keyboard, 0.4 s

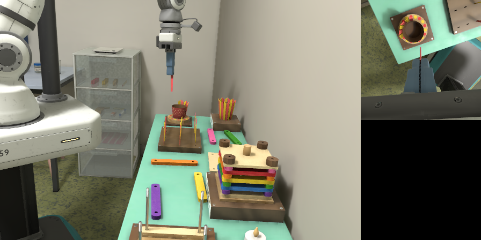R -23 182 1061, 3 100 -9, -25 -8 -96, 0. Camera 1040, 2 31 95, 100 -5 0

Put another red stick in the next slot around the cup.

> d13 f58 w27 k3 q27 j3
